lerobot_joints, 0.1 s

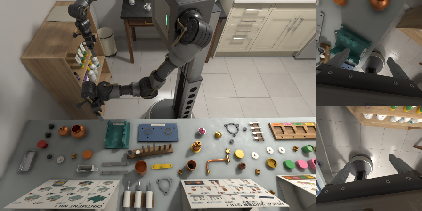R joints 80 38 -99 82 -74 -6 134, 556 -325 257, 0 0 -100, 0 -100 0, 110. L joints 30 -4 -5 75 -4 -106 11, 591 191 203, 0 0 -100, 0 -100 0, 110. Torso joints 945. Base. Camera 428 805 1090, -18 -51 -84, -95 32 1
{"right_j1.pos": 80.1, "right_j2.pos": 37.9, "right_j3.pos": -99.2, "right_j4.pos": 82.1, "right_j5.pos": -73.8, "right_j6.pos": -5.6, "right_j7.pos": 134.0, "right_grip.pos": 100, "left_j1.pos": 30.0, "left_j2.pos": -4.2, "left_j3.pos": -5.0, "left_j4.pos": 75.2, "left_j5.pos": -4.3, "left_j6.pos": -105.5, "left_j7.pos": 10.6, "left_grip.pos": 100, "t1.pos": 945.0, "forward.pos": 0.0, "left.pos": 0.0, "turn_left.pos": 0.0}

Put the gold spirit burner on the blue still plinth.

{"right_j1.pos": 80.2, "right_j2.pos": 37.8, "right_j3.pos": -99.2, "right_j4.pos": 82.1, "right_j5.pos": -73.9, "right_j6.pos": -5.6, "right_j7.pos": 134.1, "right_grip.pos": 100, "left_j1.pos": 30.0, "left_j2.pos": -4.2, "left_j3.pos": -4.8, "left_j4.pos": 75.1, "left_j5.pos": -4.4, "left_j6.pos": -105.4, "left_j7.pos": 10.5, "left_grip.pos": 100, "t1.pos": 945.0, "forward.pos": -0.8, "left.pos": 0.0, "turn_left.pos": 4.8}
